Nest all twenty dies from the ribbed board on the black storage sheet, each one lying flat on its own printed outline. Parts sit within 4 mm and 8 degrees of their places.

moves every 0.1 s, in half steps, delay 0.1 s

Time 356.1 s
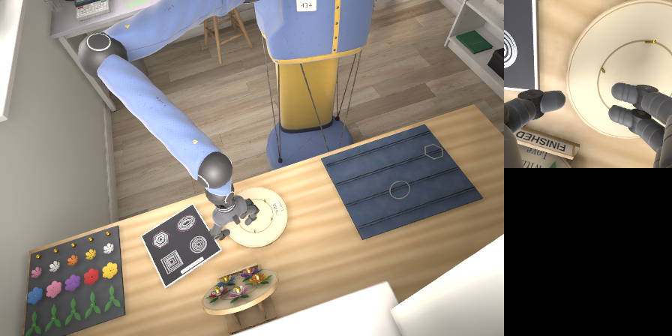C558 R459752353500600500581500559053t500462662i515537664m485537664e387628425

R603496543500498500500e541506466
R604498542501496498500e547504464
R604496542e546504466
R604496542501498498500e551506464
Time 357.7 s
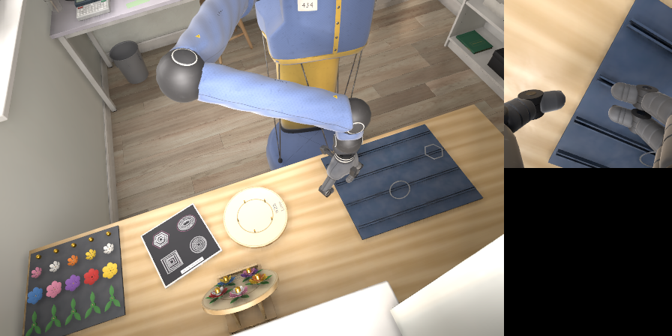C558 R544753386500600501577500564053t500462662i515537664m485537664e443625396

R604498542500498500500
R604498542500498500500
R604500542498496499500e594510489
R605500544e599508493
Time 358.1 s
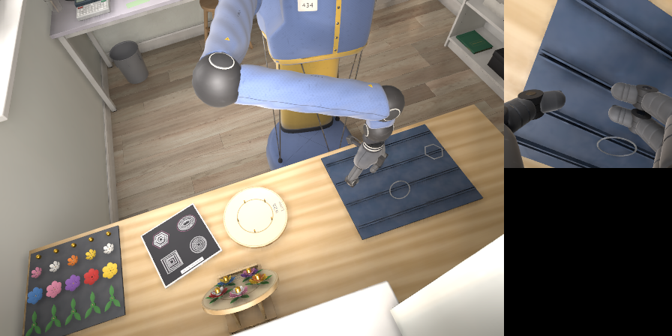C558 R567753394500600501576499565053t500462662i515537664m485537664e463627392

R603500543500498500500e596508496
R603500543500498500500
R606500542e601506505
R606500542499496497500e609476515
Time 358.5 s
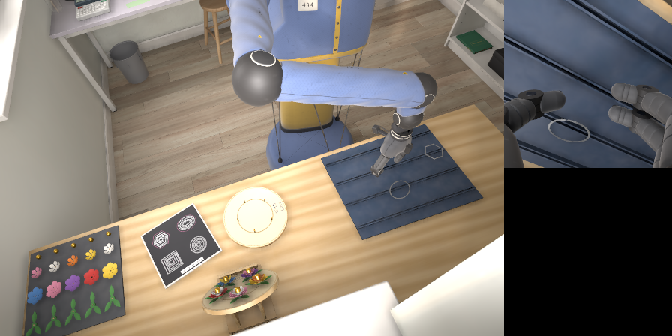C558 R589754403500600501575500567053t500462662i515537664m485537664e486628391

R602498541e611476521
R602498541500498500500e600494520
R602502541500498500500e600516522
R597504538e592520523
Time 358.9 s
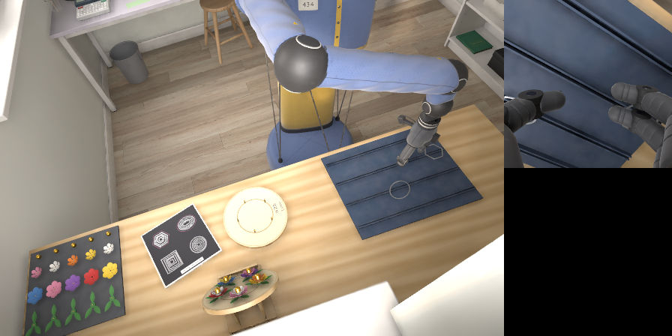C558 R611754411500600501573500568053t500462662i515537664m485537664e510625395

R589506537499496497500e581514525
R571510531
R557514525
R535514515
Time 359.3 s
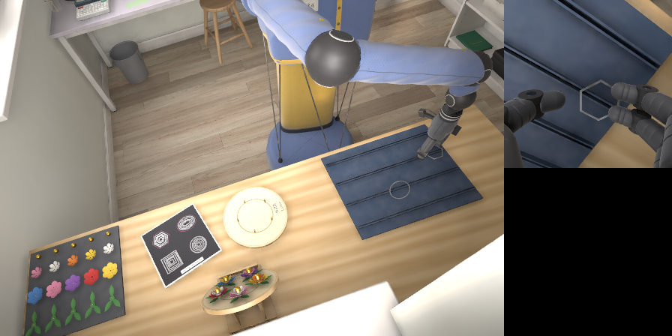C558 R629757418500600501572500569053t500462662i515537664m485537664e530629400

R516516507
R505510502
R499502502
hold
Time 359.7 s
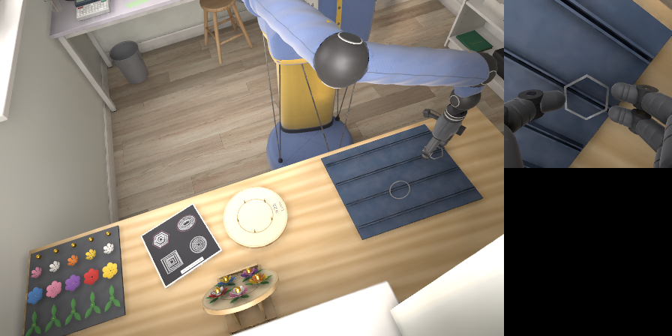C558 R632759419500600500572499569053t500462662i515537664m485537664e533631401

hold
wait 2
R497498501
R497500501
hold
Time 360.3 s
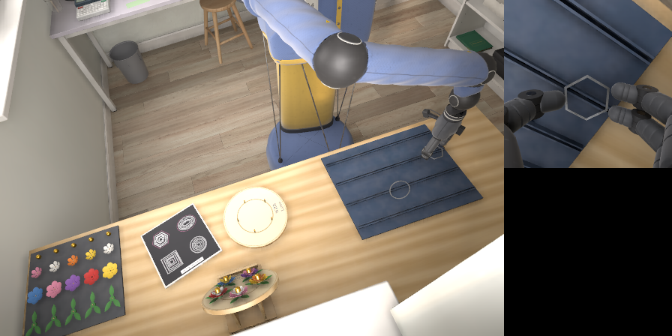C558 R631759419501600500572499569053t500462662i515537664m485537664e532631401

hold
hold
R498504504
R498512504
R499512502
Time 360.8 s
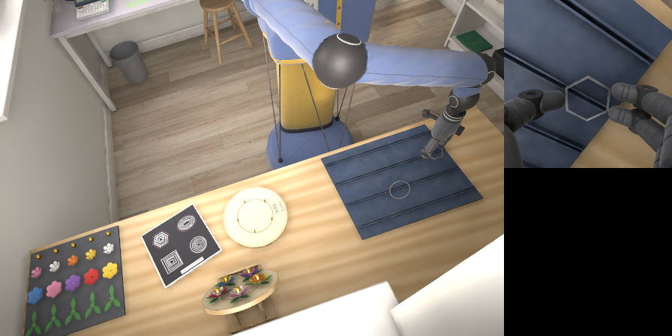C558 R631760419501600500572499569053t500462662i515537664m485537664e532632401

R500508500
R499506502
hold
hold
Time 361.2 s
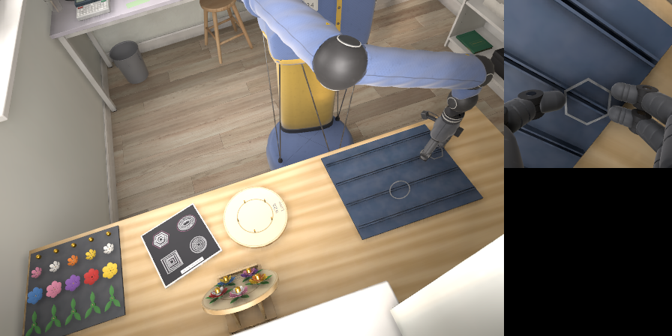C558 R631762419501600500572499569052t500462661i515537664m485537663e532633401

Rt500502499m500499500
Rt500503499i500498499m500497499
Rt500504499
hold
hold
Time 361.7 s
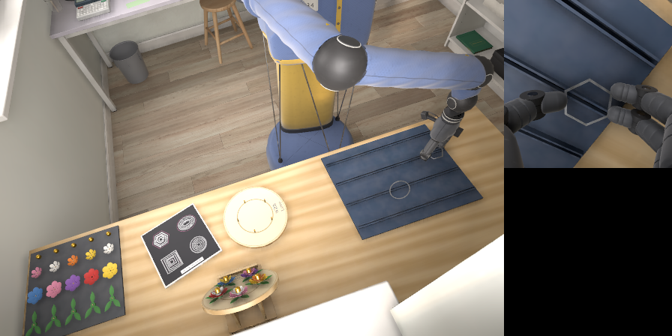C558 R631762419501600500572499570048t500464660i515535663m485536662e532633401

hold
R499496502
R499484502
R500480500
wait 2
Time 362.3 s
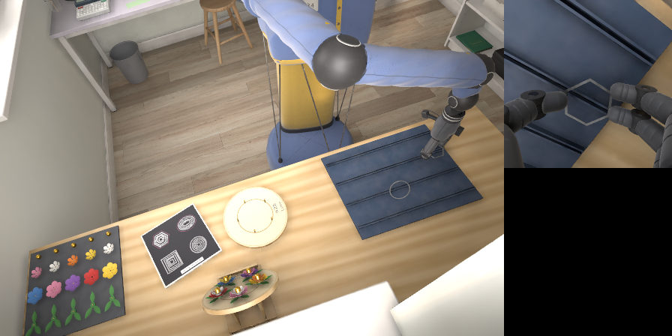C558 R631760419501600500572499569048t500465661i515535663m485536662e532632401

R501498503
hold
hold
R489488500
R476478496
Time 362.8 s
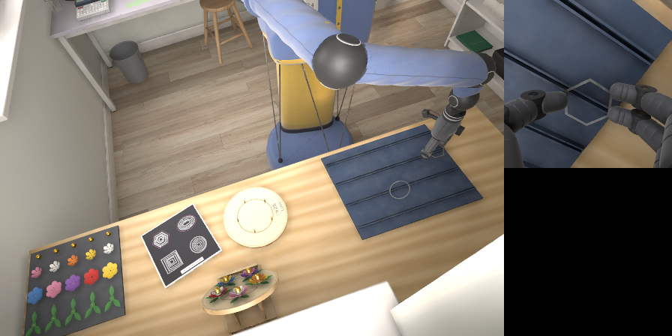C558 R630759419501600500572499569048t500465661i515535663m485536662e531631401

R447478486500502500500
R422484479500504500500e430484476
R403490472500506500500e405482471
R395492471500508500500
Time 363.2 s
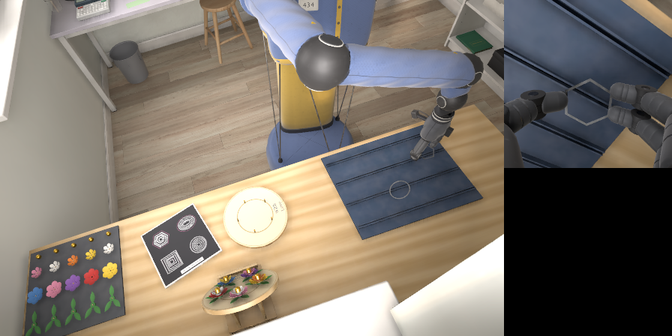C558 R618756415501600500573499568048t500465661i515535663m485536663e522628397

R388496470502510501500
R391494469502510501500
R391498469501510503500e395492484
R393498470501508503500e399488491
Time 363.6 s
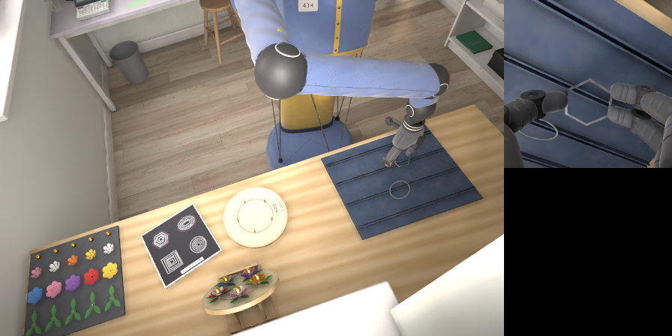C558 R595755409502600500578499563048t500465661i515535663m485536663e499627392

R393496470499508502500e398492494
R393496470499510502500e390492497
R393496470501510503500e390492502
R393496470502510501500e394496508
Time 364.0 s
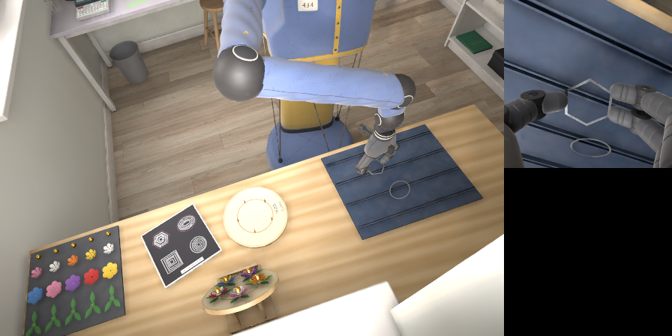C558 R569755401501600500582499557048t500465661i515535663m485536663e470623392

R395496471500508500500e394496512
R393496470499508502500
R392496472501510503500
R395496471501510503500e395498524
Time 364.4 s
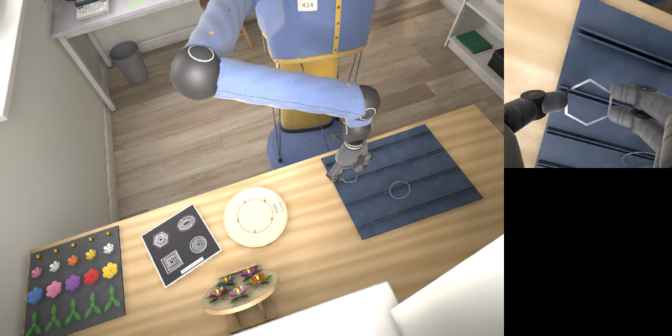C558 R545754395501600500586499551048t500465661i515535663m485536663e447622396

R395496471500510500500e399496530
R393496470499510502500e398494534
R393496470499510502500e403500536
R395496471501508503500e404500539
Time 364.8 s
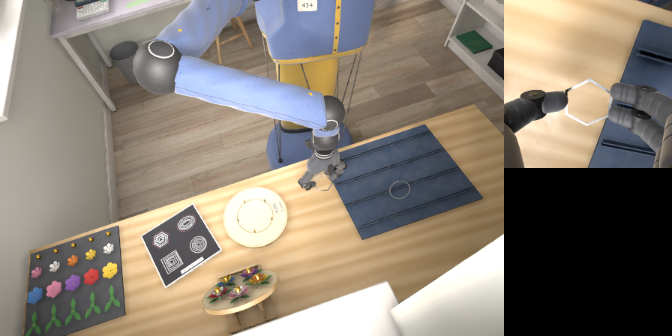C558 R522754388501600500589499545048t500465661i515535663m485536663e425621403

R393496470499508502500e404502543
R393496470499510502500e410500546
R395496471500510500500e415502548
R393496470500510500500e418500551
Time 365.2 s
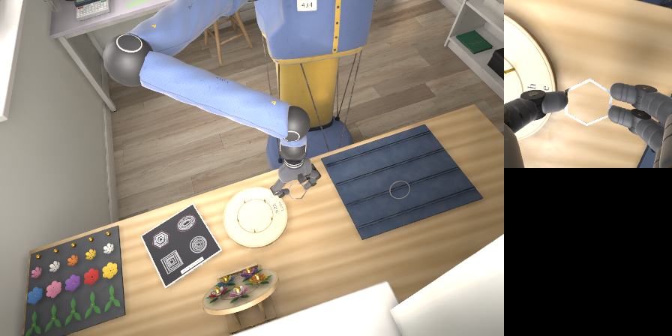C558 R499754382501600500592499539048t500465661i515535663m485536663e406621413

R395498471499508502500
R395496471499508502500
R395496471499510502500m500497499
R393498470499510502500e442506547
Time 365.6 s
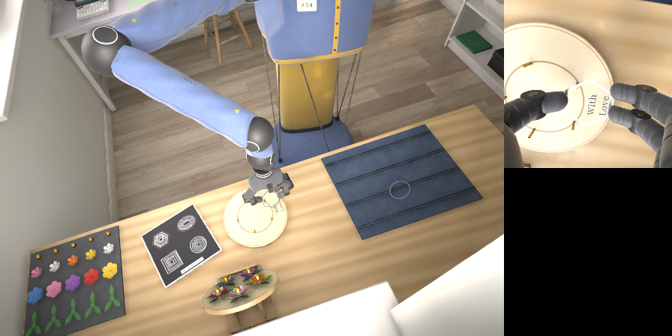C558 R476753375501600500595499532048t500465661i515535663m485536662e390622425

R393498470499510502500e444506547
R396496469499508502500t500502499i500499499e449506545
R395498471499508502500e451506546
R393496470499510502500e457510542
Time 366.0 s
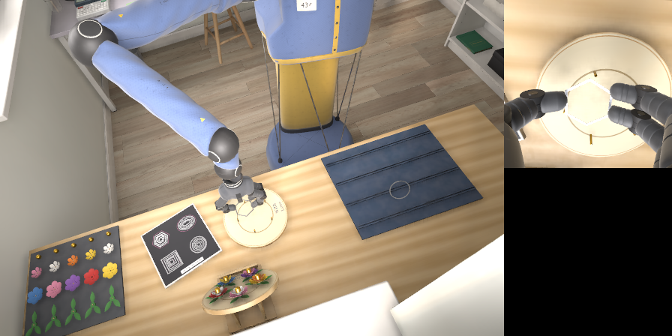C558 R455754370501600500596499527049t500464661i515534663m485536662e381622432

R393496470499510502500e461512540
R393498470499510502500e463510538
R393500470499510502500e470508533
R393502470499510502500e474512528
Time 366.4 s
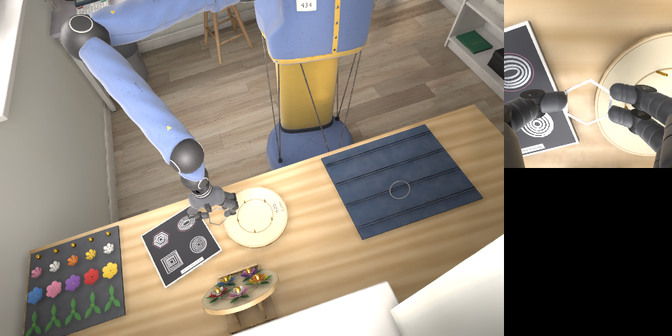C558 R429754362501600500598499519048t500464661i515534662m485536662e371624444

R393502470499508502500e479512523
R395502471499508502500
R396502469499510502500e481532518
R395504471499510502500
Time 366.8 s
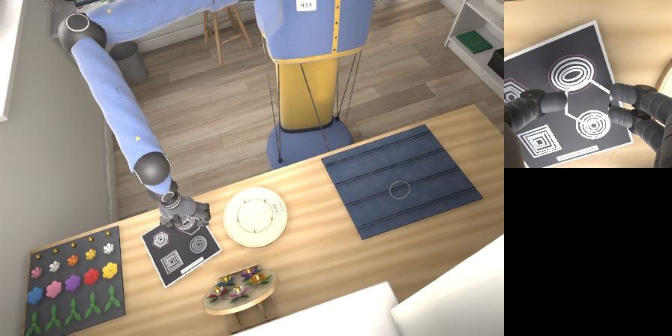C558 R406755356501600500599499513048t500464661i515534662m485536662e366628449

R400508473499510502500
R410510476499508502500
R427518481499508502500
R447522486
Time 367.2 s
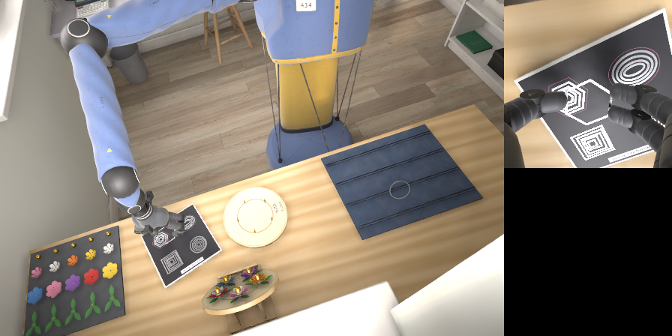C558 R386759350502600501600498506048t500464661i515534662m485536662e365632450

R473522492
R492520499
R502510501
R504502502
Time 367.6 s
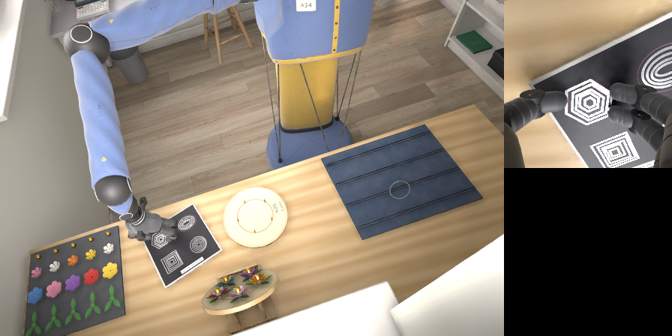C558 R382763349501600501600499506048t500464661i515534662m485536662e365634449

hold
Rt500502499
hold
hold
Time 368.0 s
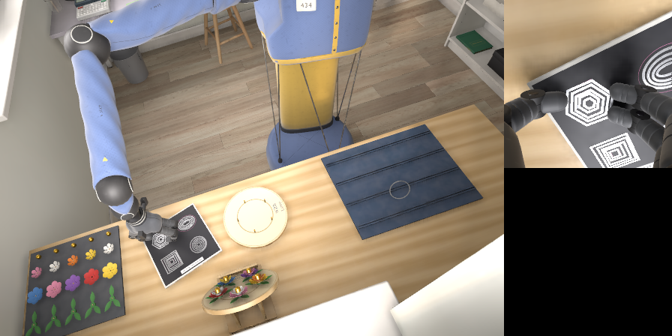C558 R382763349501600500600499506047t500465660i515534662m485535662e365634449

R504494502m500498499
R505494502
hold
Rt500498499i500500498m500501499
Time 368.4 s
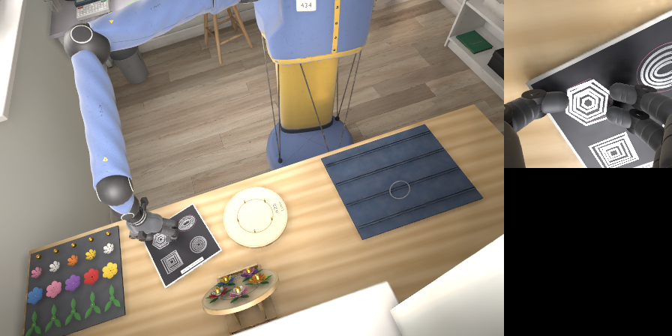C558 R383763349501600500600499506045t500466659i515534662m485533661e365634449

hold
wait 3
Rt500498502i500503503m500503503
hold
R501494503t500498502
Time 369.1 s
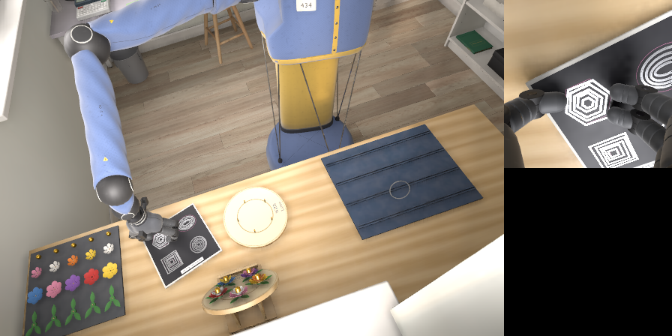C558 R383763349501600500600499506050t500463659i515535662m485536662e365634449

hold
R502492501
R502484501
R504474502
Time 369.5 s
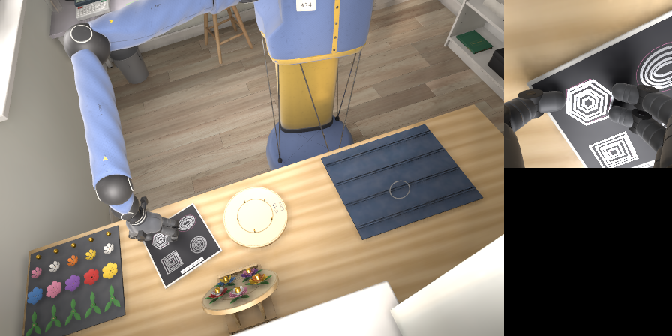C558 R383762349501600500600499506052t500462661i515537663m485537663e365634449

R503468503
R502470501
hold
hold
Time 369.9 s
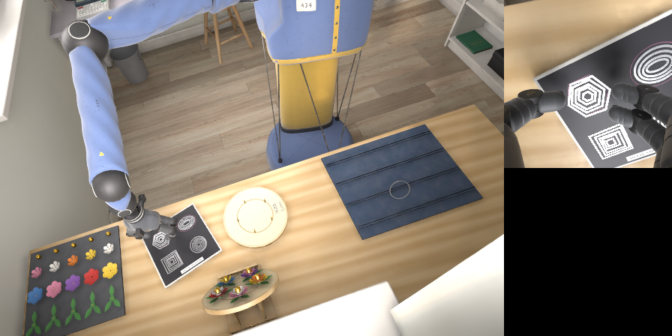C558 R383757349501600500600499506052t500462661i515537663m485537663e364632450

R501498503
hold
hold
hold
hold
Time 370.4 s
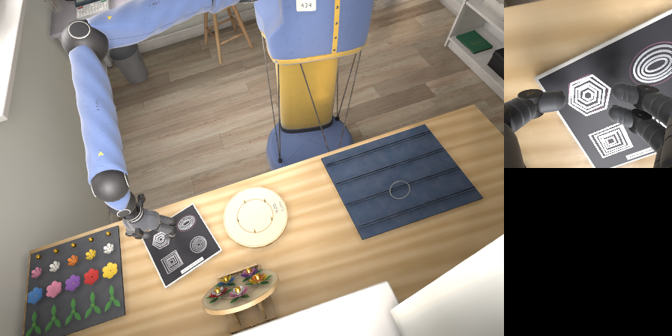C558 R383757349501600500600499506052t500462661i515537663m485537663e364632450

R501494503
hold
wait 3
R504494502500498500500
R505494498500486500500
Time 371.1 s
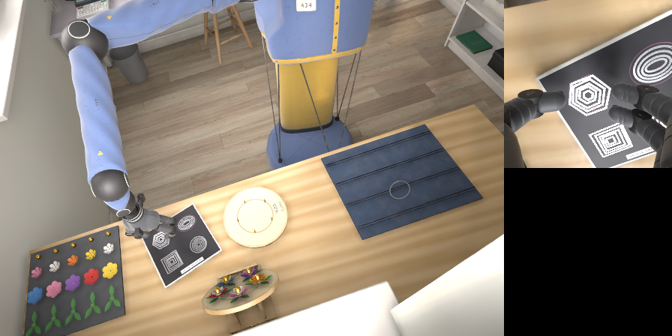C558 R383757349501600500600499506052t500462661i515537663m485537663e364632450

R506494496500470500500
R510496493500452500500
R510496491500438500500
R510498491500432500500e512508483
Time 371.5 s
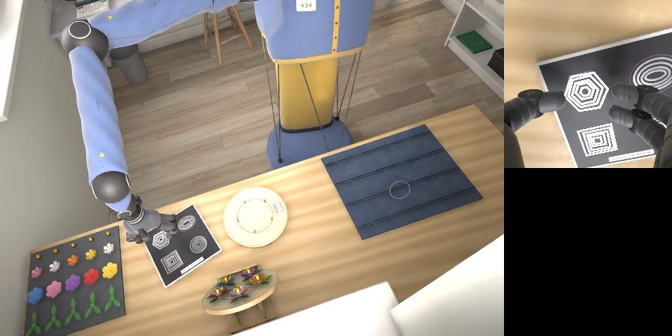C558 R384757347501600501593499538052t500462661i515537663m485537663e366631448

R510502493498432499500e512506483
R508506497498432499500e511502485
R505504498498434499500
R504502500500444500500e507510490
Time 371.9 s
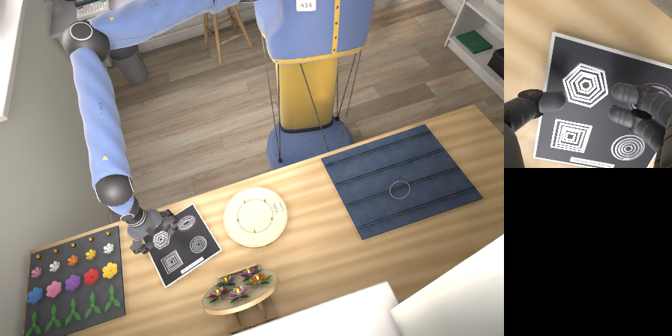C558 R385758346500600501563499578052t500462661i515537663m485537663e368630446

R502502501500460500500e503520493
R501502503500478500500
hold
hold
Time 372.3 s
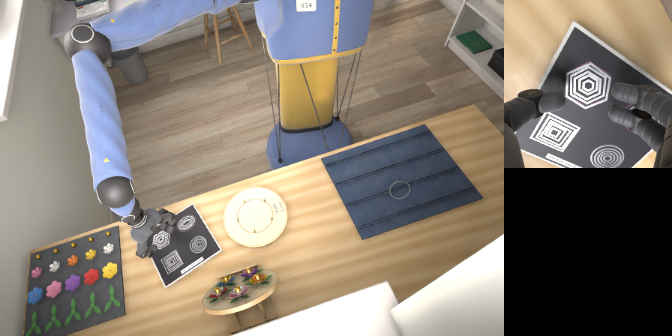C558 R385759346500600501547499588052t500462661i515537663m485537663e368632446

R501504503
R501512503
R502514501
R502510501
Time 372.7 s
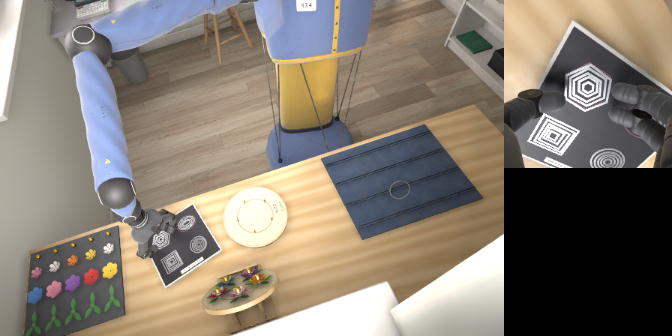C558 R385762346500600501547499588052t500462661i515537663m485537663e368633445

R501508503
R501504503
R501500503
hold
hold
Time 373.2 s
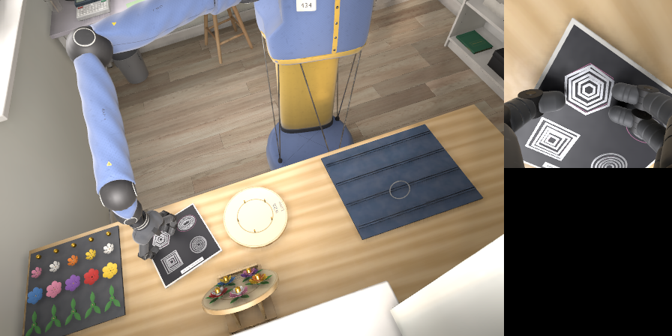C558 R385763346500600501547499588052t500462661i515537663m485537663e368634445

R501500503m500500501
Ri500500501
hold
Rt500499501
Rt500499502
hold
Rt500501499i500498497m500497497
Ri500499500m500498500
Rt500503499i500498500m500498500
Ri500498500m500499500
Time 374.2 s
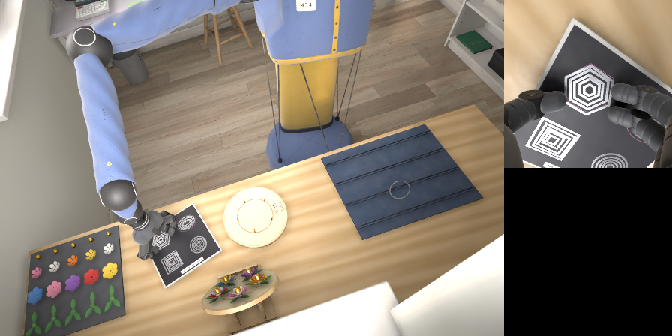C558 R385763346500600501547499588049t500463660i515535662m485535662e368634445

hold
R503500503t500503499
R503498503
R503488503
R503478503
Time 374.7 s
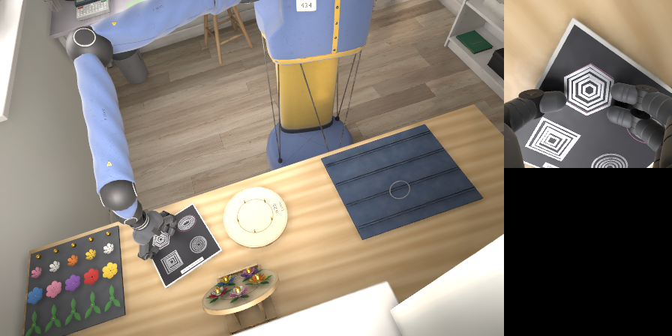C558 R385763346500600501547499588049t500463660i515535663m485535662e368634445

R501480503
hold
hold
hold
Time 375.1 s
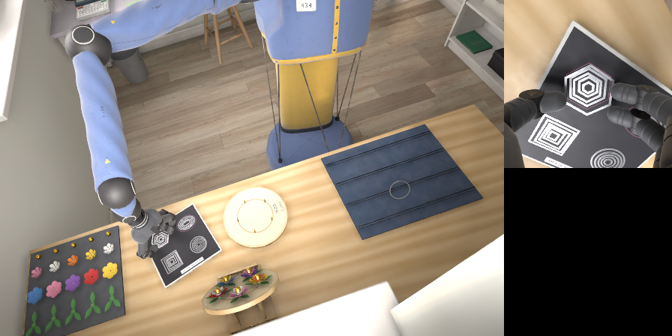C558 R385761346500600501547499588049t500463660i515535663m485535662e368633446

hold
R502494501
R502492501500502500500
R502490501500514500500
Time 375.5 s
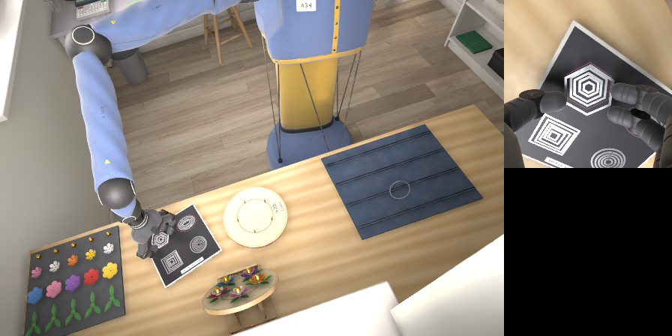C558 R385761346500600501547499588049t500463660i515535663m485535662e368633446

R499490502500530500500
R493494501500548500500
R489498500500562500500
R492502499500568500500
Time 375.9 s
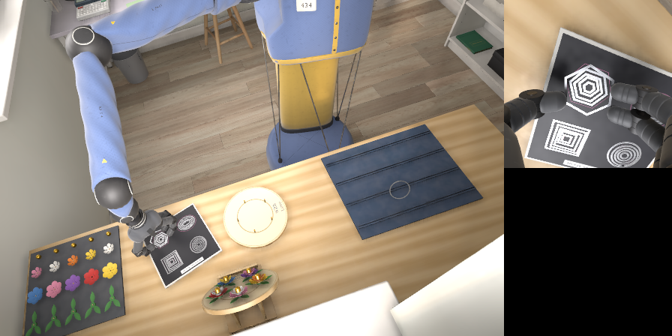C558 R384760345501600501573499568049t500463660i515535663m485535662e367635447

R498506499499568502500
R499508502499570502500e502516496
R501506503500568500500
R501504503500554500500
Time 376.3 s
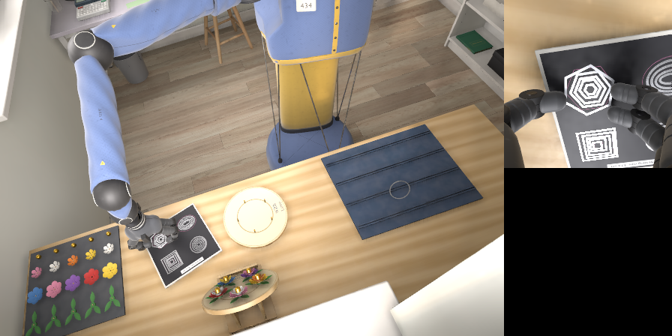C558 R383762345501600500597499524049t500463660i515535663m485535662e366638447

R501502503500540500500
R501500503500522500500
hold
hold
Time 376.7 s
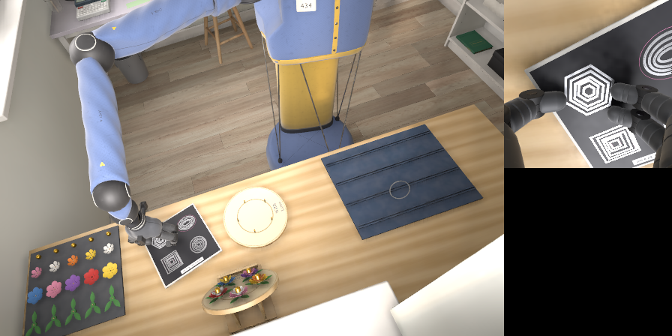C558 R383763345501600500600499505049t500463660i515535663m485535662e366640447

hold
Rt500502500i500499500
R502498501t500499500i500499500m500499500
Rt500499501i500501501m500501501
R503494503
R503492503
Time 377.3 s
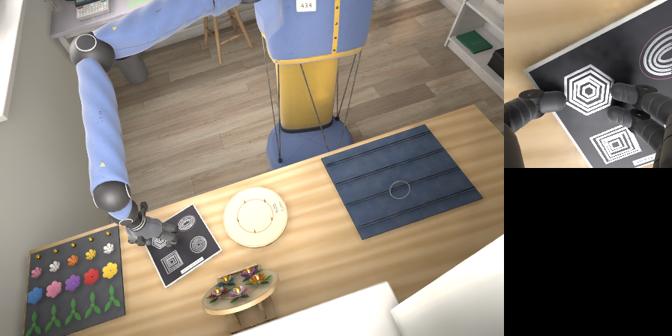C558 R383763345501600500600499505050t500463661i515535663m485535663e366640447

hold
R502492501
R502484501
R501484503t500499501
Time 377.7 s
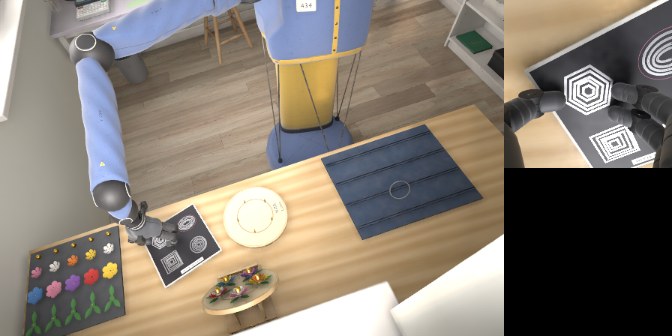C558 R383762345501600500600499505051t500462661i515536664m485536663e366640447

R501488503m500501500
hold
hold
hold
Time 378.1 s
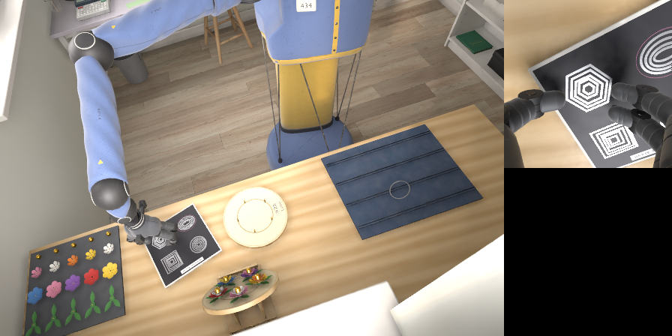C558 R383761345501600500600499505052t500462662i515536664m485537663e366639448

R505482502t500502498m500499500
R515468505t500504498i500499499m500498499
R545466511t500502497i500498497m500497497
R577472519t500501500i500499500m500499500e505492493
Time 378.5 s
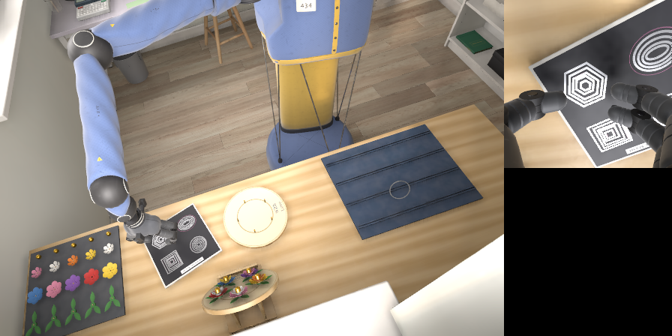C558 R387756346501600500600499505048t500464660i515535662m485535662e365638449

R600480522500498500500t500501500i500499500m500499500e510494487
R609486522500496500500t500500499i500500498m500500499e515496480
R612492523t500500501i500500499m500499499e516500479
R612490523501496498500t500501500i500499499m500498499e520500474
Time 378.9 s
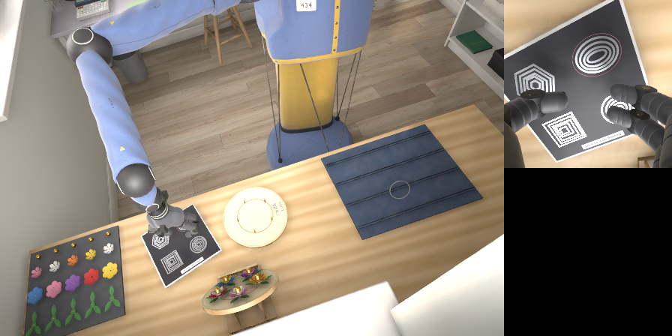C558 R409754350501600499600499507047t500465660i515534661m485534661e367636446

R613490526501496498500t500499500i500501500m500501500e524498471
R611492525501496498500t500502498i500499499m500499499e527494468
R611492525501496498500e534480463
R614494524501496498500i500498499e537478460
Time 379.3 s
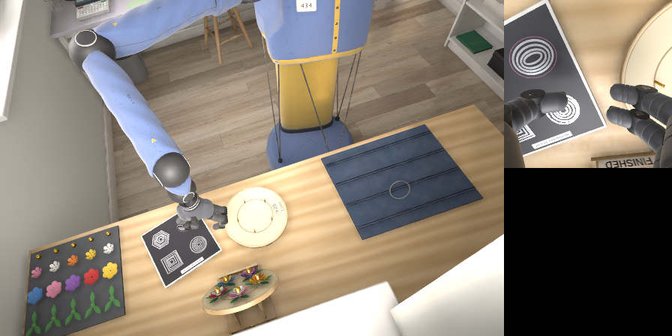C558 R433753355501600499600499510045t500466659i515534660m485533660e373633440

R611496525501496498500t500499500i500500499m500501500e540488459
R611496525501496498500t500498500i500501500m500501500
R612496523501496498500i500501500
R612498523501496498500
